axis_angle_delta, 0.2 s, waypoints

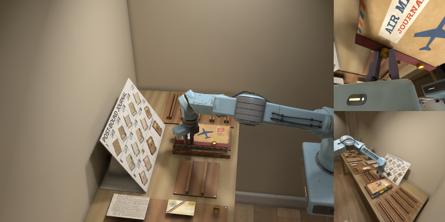R 646 -68 66, 1 1 -100, -76 -65 -1, 19. Base. Camera 455 1249 1240, 17 -78 -61, -98 -17 -5

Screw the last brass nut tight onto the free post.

position: 0.0 -0.1 -0.1; rotation: -0.31 -0.06 -0.95 0.1; gripper: 0.0
base: 0.0 0.0 0.0
